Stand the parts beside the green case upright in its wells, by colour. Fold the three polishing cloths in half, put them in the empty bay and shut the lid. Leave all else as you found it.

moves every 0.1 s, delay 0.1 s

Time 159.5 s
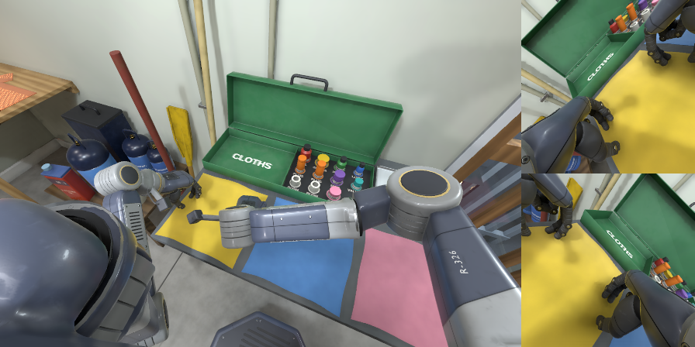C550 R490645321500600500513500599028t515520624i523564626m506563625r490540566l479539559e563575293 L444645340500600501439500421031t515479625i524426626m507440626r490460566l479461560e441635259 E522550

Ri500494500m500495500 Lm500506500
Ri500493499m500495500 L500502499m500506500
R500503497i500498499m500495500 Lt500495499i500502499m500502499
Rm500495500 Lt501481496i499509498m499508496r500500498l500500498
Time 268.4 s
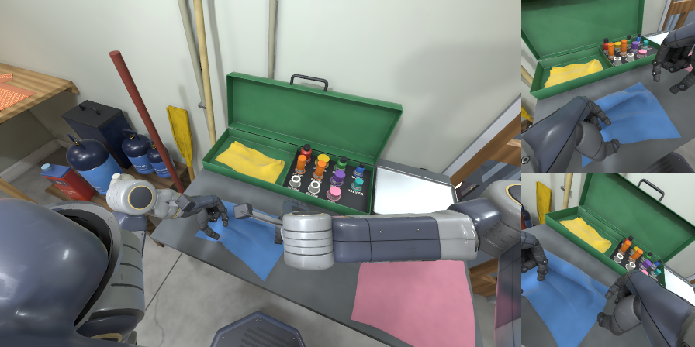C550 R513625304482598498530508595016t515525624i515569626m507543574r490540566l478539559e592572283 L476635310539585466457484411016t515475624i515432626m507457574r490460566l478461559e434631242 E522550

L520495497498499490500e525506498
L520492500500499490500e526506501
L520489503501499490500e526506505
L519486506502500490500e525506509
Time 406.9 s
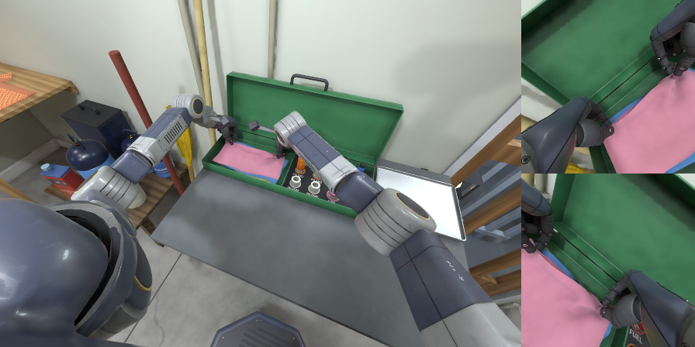C550 R518639385490599502522500598000t514537625i517552625m507544566r490542559l478541553e557586289 L473639400509599494447500415000t516450623i515436625m506455563r490457556l478458551e419597312 E522550

R502499498l500500501 L501498498
R503498497 L502498498
L502498498
L502499498500501500500
Rl501500500
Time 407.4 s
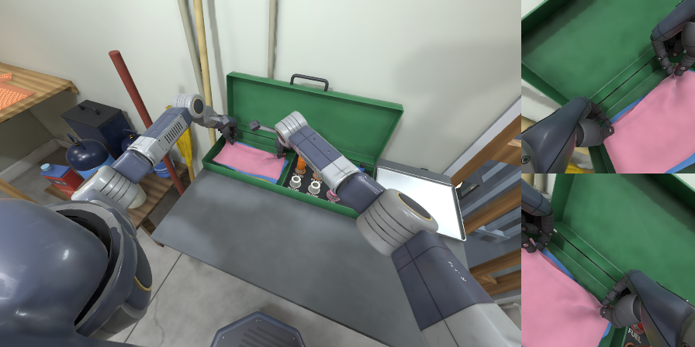C550 R518639385490599503522500598000t514537625i517552625m507544566r490542559l478541554e558587289 L474639400509599494447500415000t516450623i515436625m506455563r490457556l478458551e419597312 E522550

hold
Rt502506498i501497499m500500501r500499500 Lt501489496i503516495
Rt502500499i500503500m499499503r500500502l500500502 Lt500501499i501510497m500502503r500501502l500501501
Rt502492500i499512501m499500505r500500502l500500503 Lt499516501i500501499m500503506r500501505l501502505
Rt501489500i498516500m500500506r501497504l501499505 Lt499524501i500496500m500501510r500502505
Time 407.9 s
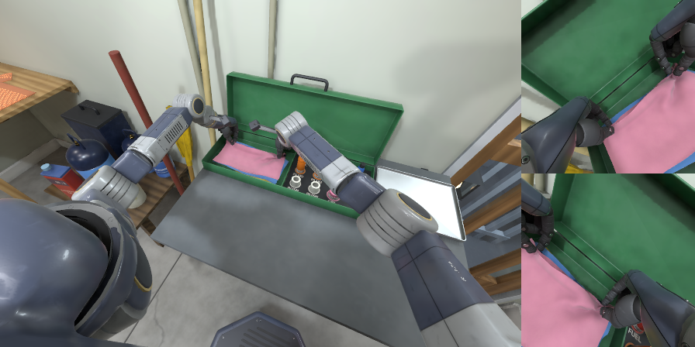C550 R518639385490599502522500598000t515537624i517553625m506544568r490542561l478540555e558587289 L474639399509599494446500416000t516452623i515437625m506456564r490458557l478459552e419597312 E522550

Rt500490500m500500502r500498504l501498503 Lt499523501i499493501l500501503
Rm500500502l500499502 Lt500513500r500500502l500500502
Rt500498500r500500502l500500501 Lt500504500i500499500m500500502r500500502
Rm500500502r500501501 Ll500500502
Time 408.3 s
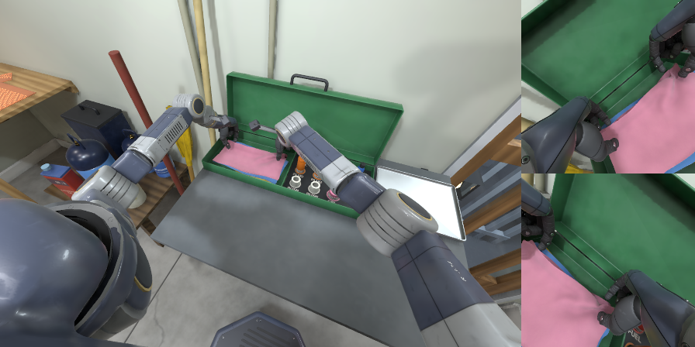C550 R518639385490599502522500598015t515526624i515568625m506544573r490540565l478539559e558587289 L474639399509599494446500416017t515475624i515431626m506457573r490459562l478460557e419597312 E522550

Lm500500501r500500502
Lr500500502l500500502
hold
Lr500501501
Lr500501501l501501501
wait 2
R501497499 L501497499
R502493501 L501494501
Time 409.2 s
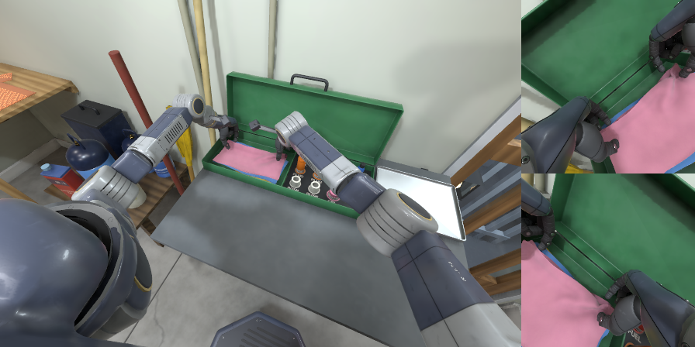C550 R518639385490599502522500598016t515525624i515569625m506544574r490540566l479539560e558586289 L474639400509599494446500416016t515475624i515432625m506457574r490460566l479461560e419597313 E522550

R502485501 L502490502
R501478500499500500500 L503486503
R501471497 L502480501
R501468491e511487503 L501476498
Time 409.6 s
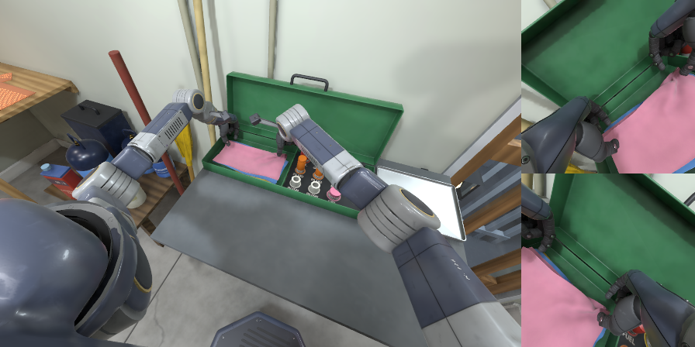C550 R519632386490599502522501598016t515525624i515569625m506544574r490540566l479539560e559583290 L474634401509599494446500416016t515475624i515432625m506457574r490460566l479461560e419594315 E522550

R503468483e520493500 L500474496
R504472476e523500496 L500474494501499500500
R505475471e523502495 L500475491502499500500
R506477469e523502494 L499476488502499499500
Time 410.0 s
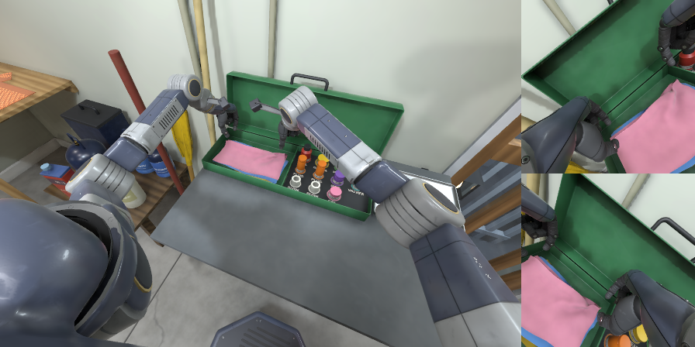C550 R520618378490599502522500598016t515525624i515569625m506544574r490540566l479539560e569581289 L474623400509599495447501415016t515475624i515432625m506457574r490460566l479461560e417590315 E522550

R506478468e521502494 L498477486503499499500
R507479468e519501494 L499478485503499499500
R509482468e519502493 L500478486503499499500
R513486468e520503492 L502477487503499499500
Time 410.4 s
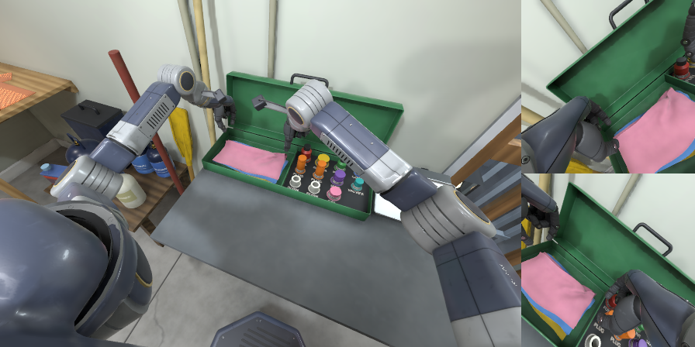C550 R522609365490599502522500598016t515525624i515569625m506544574r490540566l479539560e579582286 L474613394511599500448505414016t515475624i515432625m506457574r490460566l479461560e412590312 E522550

R517489468500501500500 L504478487503499499500
R519492468 L505478487504498499500e493494497
R520494468499501500500 L507478488505498498500e495494498
R521495467499502500500 L508478489505498498500e497495499
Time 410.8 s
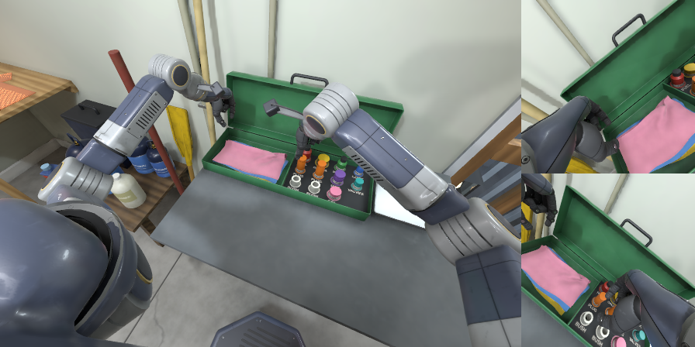C550 R530604351490599503523499597016t515525624i515569625m506544574r490540566l479539560e589585281 L475603389512599506451511414016t515475624i515432625m506457574r490460566l479461560e409587310 E522550

R522495467499502500500 L510478490505498498500
R523495468 L512478490505499499500
R522495468499501500500 L513478491505499499500
R522495468499502500500 L513478491505498498500
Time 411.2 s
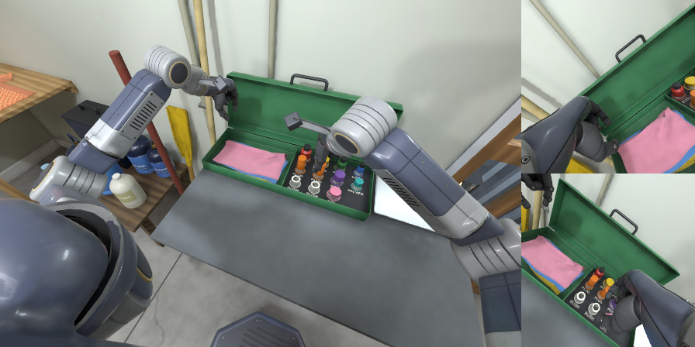C550 R539602337490599503525500597016t515525624i515569625m506544574r490540566l479539560e598589273 L480594386514598514453519414016t515475624i515432625m506457574r490460566l479461560e408586311 E522550

R522495468499502500500e519506481 L513479491506498498500
R522495468500502500500e520502480 L514480491506498499500
R522495468e523494478 L515481493505498499500
R522495468499501500500e528486475 L517482495505498499500
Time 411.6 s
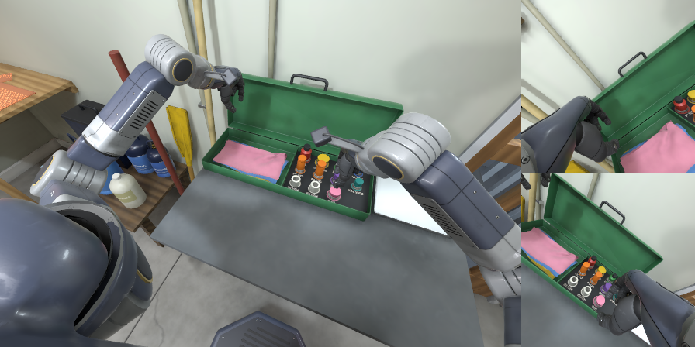C550 R549600324490599503528499596016t515525624i515569625m506544574r490540566l479539560e607590264 L486585383516596523457528414016t515475624i515432625m506457574r490460566l479461560e409583313 E522550

R523495469499501500500e531482470 L519484496505498499500
R524496469e528483466 L520486497505498498500
R525497470e524488462 L521487498505499498500
R525499471e521490458 L522488500504499499500
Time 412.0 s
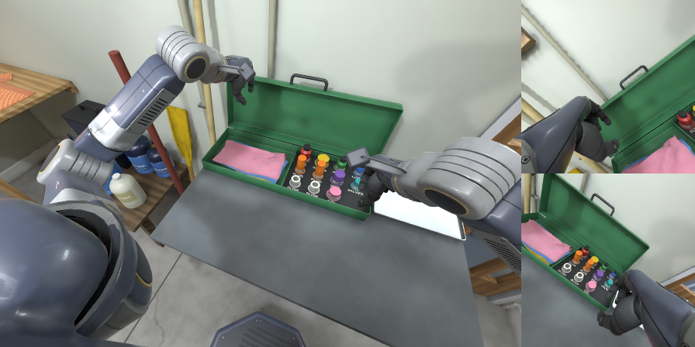C550 R559598310491600503529500596016t515525624i515569625m506544574r490540566l479539560e619583248 L494578383518594531460535415016t515475624i515432625m506457574r490460566l479461560e413580317 E522550

R526499472500501500500e517496456 L523489501504498499500
R526499472e511506455 L523490501505498499500
R526499472e505512455 L523490500505498499500
R526500472e501513454 L523490500505498499500
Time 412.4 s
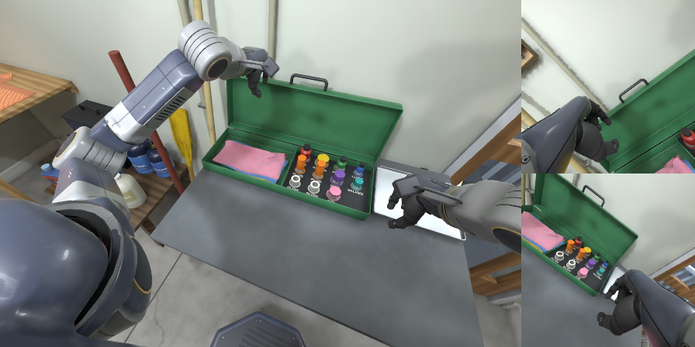C550 R570598298490599503530500595016t515525624i515569625m506544574r490540566l479539560e624585228 L504573384518591537463541417016t515475624i515432625m506457574r490460566l479461560e420577323 E522550

R526500472 L522490501505498499500
R525499473 L521490501504498498500
R521499477 L518491501503499499500e514492508
R517499482 L514493500503499499500e511492506
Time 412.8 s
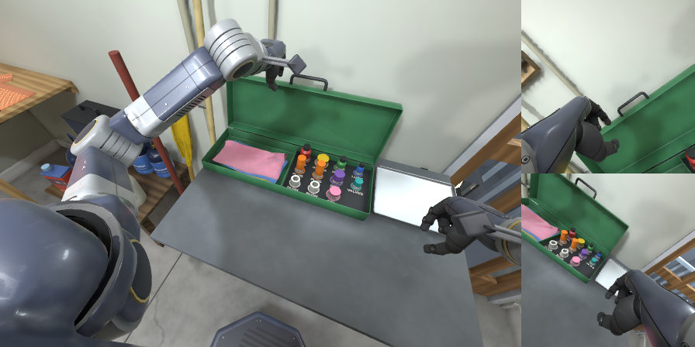C550 R582598286490599504530500595016t515525624i515569625m506544574r490540566l479539560e622591208 L514569385519588543466547419016t515475624i515432625m506457574r490460566l479461560e428573327 E522550

R511499488 L509495500
R505500493 L505498500501499500500
R502500496 L502499500501500500500
hold
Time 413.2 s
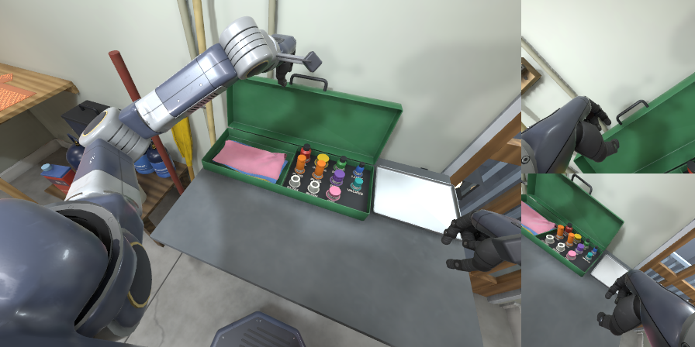C550 R586598282490599503530500595016t515525624i515569625m506544574r490540566l479539560e619593203 L518567385518587546467549419016t515475624i515432625m506457574r490460566l479461560e430572329 E522550

hold
hold
hold
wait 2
R498500500 L498500499
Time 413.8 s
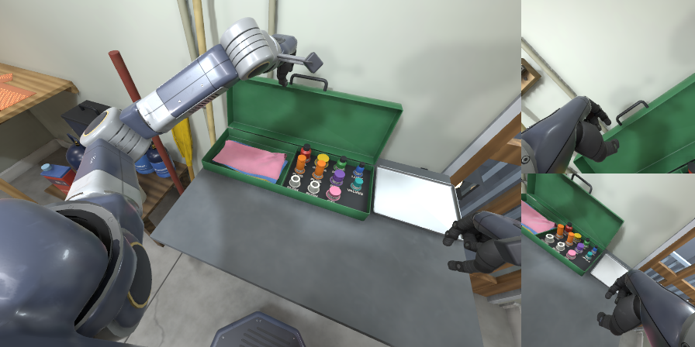C550 R586598282490599503530500595016t515525624i515569625m506544574r490540566l479539560e619593203 L518567385519587546467550420016t515475624i515432625m506457574r490460566l479461560e430572328 E522550

hold
hold
hold
Lt500501500i500498500m500500501
L499499499t500508502i500489502m499501510r500500503l500500501
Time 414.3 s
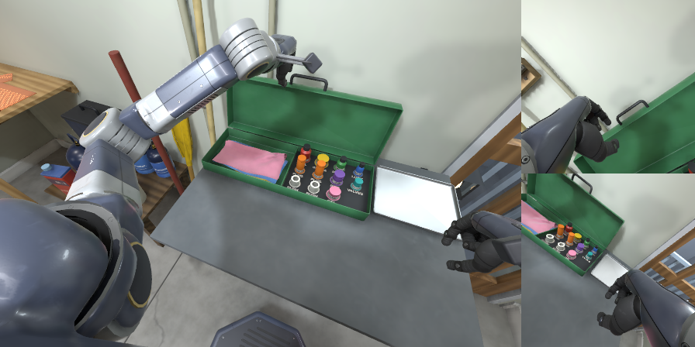C550 R586598282490599503530500595016t515525624i515569625m506544574r490540566l479539560e620593203 L518568385519587546467550420016t515475624i515431625m506457574r490460566l479461560e430572328 E522550

Lt500522502i502477502m498488533r499498527l501503513
Lt500529500i502473500m497458547r497473551l499491537
Lt500528497i503478498m498445539r497446549l495458546
Li504485496m500456516r498438526l492435527
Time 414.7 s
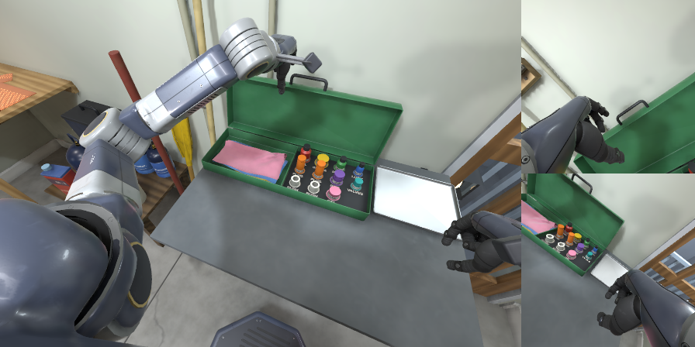C550 R586598282490599503530500595016t515525624i515569625m506544574r490540566l479539560e620593203 L518567385519587546467549420078t515504625i518402626m503421624r488436617l478451599e430572328 E522550

Lm501477501r500465507l493450506
Lm500487499r501485499l499476494
Li501496499m500492500r500493499l500491496
hold
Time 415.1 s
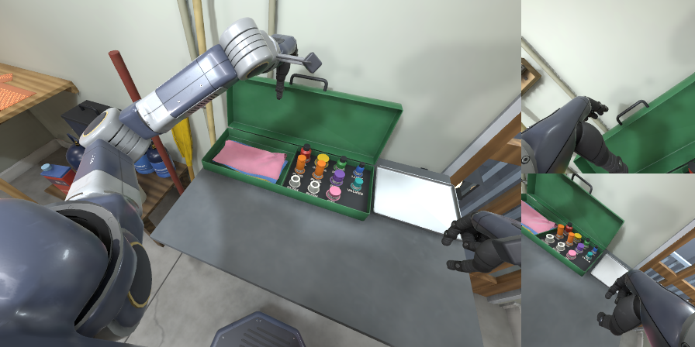C550 R586598282490599503530500595016t515525624i515569625m506544574r490540566l479539560e620593203 L518567385519587546467550420096t515512623i521398625m504395625r488397622l472399604e430572328 E522550

Lt500487501i500506500m500511500r500507499l500504502
L501499500t500484502i500512501r500511500l500507504
L503499502499500500500t500486501i500513500m500511500r500511500
L505499504t500489500i500510500m500512500r500512500l500508503
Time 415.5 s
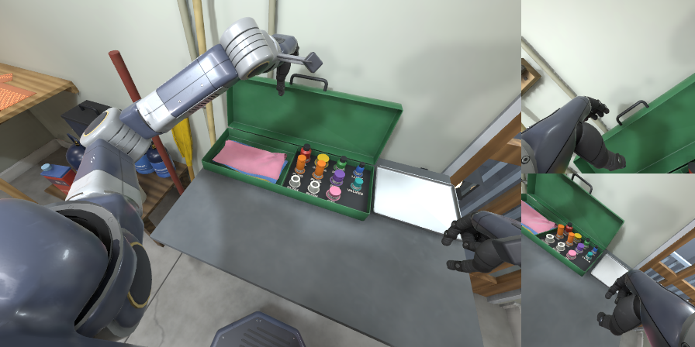C550 R586598282490599503530500595016t515525624i515569625m506544574r490540566l479539560e620593203 L519567386519587545467549419076t515498625i521408626m504405625r487405622l472403606e431572329 E522550

L507499506498500501500t500490500i500511500m500512500r500511500l501511503
L509499508497500502500t500489500i500512500m500512500r500511500l500513502
L510498509497500501500t500490500i500511500m500512500r500512500l500509500
L511498509497500501500t500491500i500511500m500512500r500512500
